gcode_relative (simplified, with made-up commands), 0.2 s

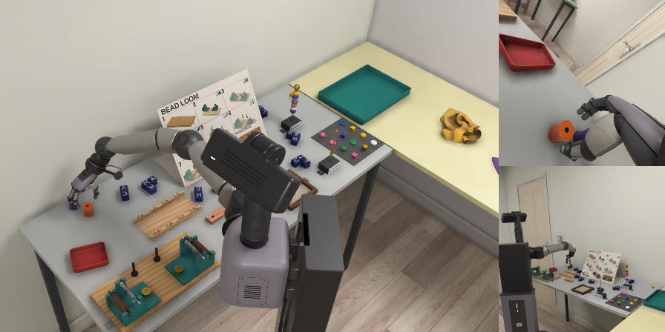R 588 -377 867, 0 0 -100, 80 59 0, 50, tips 12 8 104, 20 70 105, 5 70 105, -8 34 55. Base. Camera 105 845 2210, -2 -73 -68, -100 -3 7

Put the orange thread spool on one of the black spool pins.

G91 G1 X-0.4 Y0.0 Z-11.1 A0.0 B0.0 C0.0 S42.6
M100 (thumb) -0.1 4.9 0.2
M100 (index) 0.1 -1.6 0.0
M100 (middle) 0.0 -2.1 0.1
